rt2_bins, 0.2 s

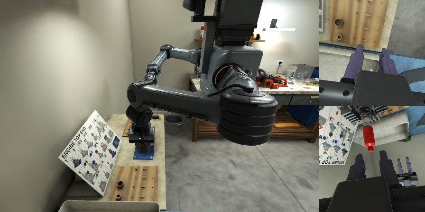R 438 -7 314, 20 75 -64, -97 26 0, 28. L 399 325 303, 0 -26 -97, -100 0 0, 30. Base. Camera 326 835 772, 1 -89 -46, -100 -2 0

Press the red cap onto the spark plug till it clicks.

0 128 129 128 99 137 127 255 128 128 128 128 128 128 174 128 128 128
